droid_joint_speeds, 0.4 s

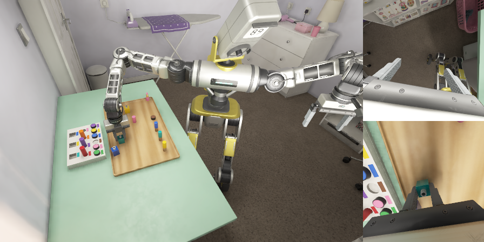R joints 74 106 -95 117 -95 70 -23, 257 -480 39, 0 0 -100, -56 83 0, 29. L joints 20 110 5 120 120 -102 31, 282 372 297, 0 0 -100, 0 -100 0, 110. Torso joints 340. Base. Camera 892 -84 781, -74 -10 -67, -15 99 3

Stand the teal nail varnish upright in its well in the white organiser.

[0.21, 0.01, 0.37, -0.14, 0.23, 0.53, -0.15, 1.00, -0.02, 0.02, 0.02, -0.01, 0.02, 0.00, -0.01, 0.00, -0.005, 0.000, 0.000, 0.000]
